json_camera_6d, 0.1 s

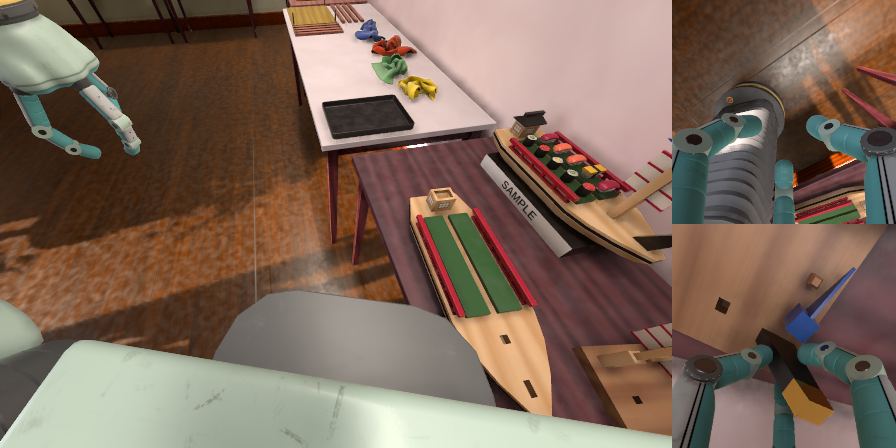R 793 237 469, 0 59 81, -4 -81 58, 26, tips 0 -20 147, 19 11 147, -19 11 147. L -342 -128 374, 1 59 81, -15 -80 59, 46, tips 0 31 146, 26 -15 147, -27 -15 147. Base. Camera 586, 0 -59 -81
{"right": {"position": [0.793, 0.237, 0.469], "rotation": [-0.999, 0.028, -0.021, -0.035, -0.810, 0.585], "gripper": 0.026, "thumb": [0.000, -0.020, 0.147], "index": [0.019, 0.011, 0.147], "middle": [-0.019, 0.011, 0.147]}, "left": {"position": [-0.342, -0.128, 0.374], "rotation": [-0.989, 0.127, -0.081, -0.150, -0.797, 0.586], "gripper": 0.046, "thumb": [0.000, 0.031, 0.146], "index": [0.026, -0.015, 0.147], "middle": [-0.027, -0.015, 0.147]}, "base": [0.000, 0.000, 0.000]}

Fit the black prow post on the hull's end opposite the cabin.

{"right": {"position": [0.793, 0.237, 0.469], "rotation": [-0.999, 0.028, -0.021, -0.035, -0.810, 0.585], "gripper": 0.018, "thumb": [0.000, -0.015, 0.147], "index": [0.015, 0.008, 0.147], "middle": [-0.015, 0.009, 0.147]}, "left": {"position": [-0.342, -0.128, 0.374], "rotation": [-0.989, 0.128, -0.080, -0.150, -0.796, 0.586], "gripper": 0.046, "thumb": [0.000, 0.031, 0.147], "index": [0.027, -0.016, 0.147], "middle": [-0.026, -0.016, 0.147]}, "base": [0.000, 0.000, 0.000]}
